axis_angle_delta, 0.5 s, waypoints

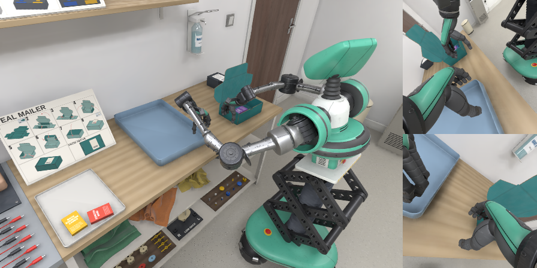R 494 157 893, 0 0 -100, 98 -21 0, 69, tips 15 5 125, 21 89 125, 4 89 126, -12 89 122, -28 91 109. L 507 349 898, -1 0 -100, -4 100 0, 74, tips 15 -2 125, 21 -91 125, 4 -91 125, -12 -92 122, -26 -90 109. Base. Camera -226 1064 1643, 57 -56 -61, -67 -74 5

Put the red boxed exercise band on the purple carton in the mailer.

right position: -0.1 0.0 0.0; rotation: -0.88 -0.48 0.00 0.1; gripper: 6.9; thumb: 0.0 0.0 0.0; index: 0.0 0.0 0.0; middle: 0.0 0.0 0.0; ring: 0.0 -0.1 0.0; little: 0.0 0.0 0.0
left position: 0.0 0.1 0.0; rotation: -0.53 -0.52 0.67 0.1; gripper: 7.4; thumb: 0.0 0.0 0.0; index: 0.0 0.0 0.0; middle: 0.0 0.0 0.0; ring: 0.0 0.0 0.0; little: -0.1 -0.4 -0.1
base: -0.3 9.4 0.4
